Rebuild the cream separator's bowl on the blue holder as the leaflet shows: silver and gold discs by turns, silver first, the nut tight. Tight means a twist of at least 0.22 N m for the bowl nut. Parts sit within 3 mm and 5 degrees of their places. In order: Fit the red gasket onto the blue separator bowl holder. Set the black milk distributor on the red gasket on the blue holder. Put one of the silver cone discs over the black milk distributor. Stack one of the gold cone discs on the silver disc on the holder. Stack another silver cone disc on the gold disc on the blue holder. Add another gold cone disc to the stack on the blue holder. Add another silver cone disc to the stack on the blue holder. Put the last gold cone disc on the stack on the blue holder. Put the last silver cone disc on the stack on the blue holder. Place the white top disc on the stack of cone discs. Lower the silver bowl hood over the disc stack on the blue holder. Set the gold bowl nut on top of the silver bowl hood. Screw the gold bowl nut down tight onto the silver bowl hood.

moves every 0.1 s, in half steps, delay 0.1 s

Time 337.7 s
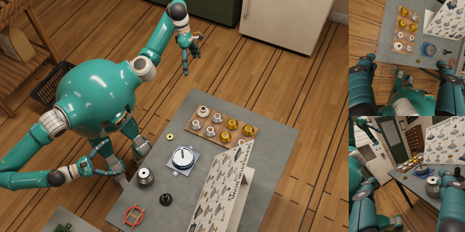C558 R413807393590512543538529412126t500425646i512574647m488574647e288816378 L502767485520591464468471410126t500575645i512426647m488426647e484761563

hold
R500494500e492458496 L500494500e494492502
R500480500499500498500e492444496 L498482501e484476509
R498464501e501472502 L498464504499500498500e479456512
R498450501499500498500e509500509 L498450504e481446511
R498446501e513504508 L497446502499500498500e487442509
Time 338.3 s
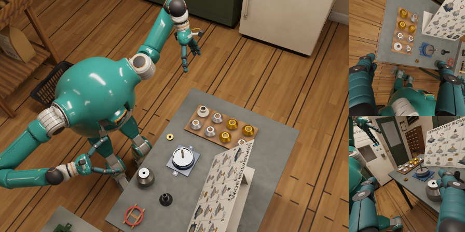C558 R413801394590511543538528412126t500425646i512574647m488574647e288809377 L502761486521591463467471410126t500575645i512426647m488426647e481756564

R500448500e513496508 L498448501497500500500e490444510
R500450500498500501500e511490509 L498452501e491444511
R498450501497500500500e513486511 L498452501e491442511
R498456501e511486512 L498456501e491442511
R500462500e512488514 L500460500e493444510
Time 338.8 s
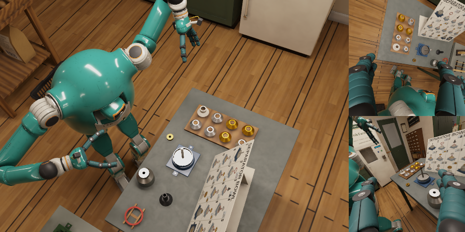C558 R413787394590511543539526412126t500425646i512574647m488574647e291807380 L501747486521590462467470410126t500575645i512426647m488426647e478740567

R502466499501500502500e516494516 L502466499e495446511
R500476497502500503500e518498522 L504476495501500502500e498446511
R502494496504500502500e516508523 L506492491504500502500e499458506
R503508498e510514515 L504504492
R502508499502500503500e504510502 L504508495
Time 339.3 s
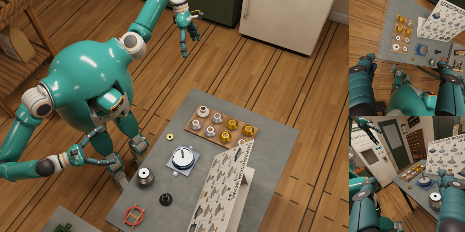C558 R413781394590511543539528412126t500425646i512574647m488574647e296806385 L502741485520591464468472410126t500575645i512426647m488426647e478725569

hold
L498494504
hold
E490508
E469525
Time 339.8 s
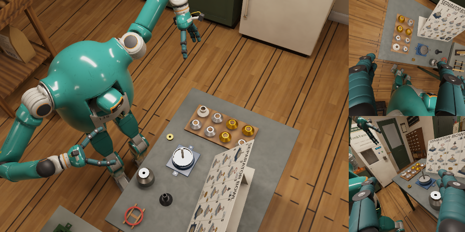C558 R413782393589512543538529412126t500425646i512574647m488574647e296808385 L502742485520591464468472410126t500575645i512426647m488426647e478725569

E446543
E437549
E451538
hold
R500500500
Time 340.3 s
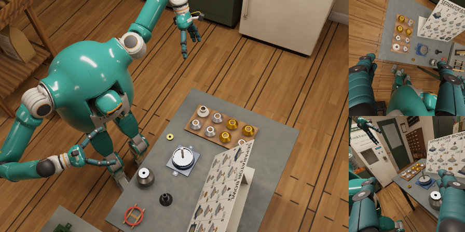C558 R413782393589512543538529412126t500425646i512574647m488574647e296808385 L502741485520591464468472410126t500575645i512426647m488426647e478725569

hold
hold
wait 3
B501504508
B501511525
B502519542
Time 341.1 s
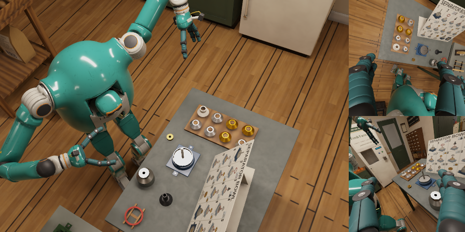C558 R414782394589512544539529413126t500425646i512574647m488574647e297808384 L502741486520591464468472410126t500575645i512426647m488426647e477725570

B502524552
B503524551
B502518540
B501510523
hold
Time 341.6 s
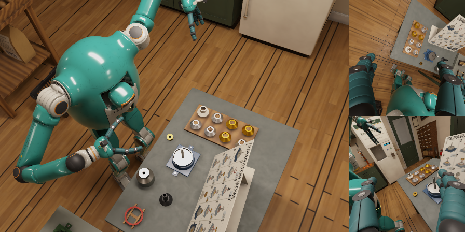C558 R438782407580512558553529420126t500425646i512574647m488574647e323808378 L509742512526591468484471406126t500575645i512426647m488426647e470725591

hold
hold
hold
hold
hold
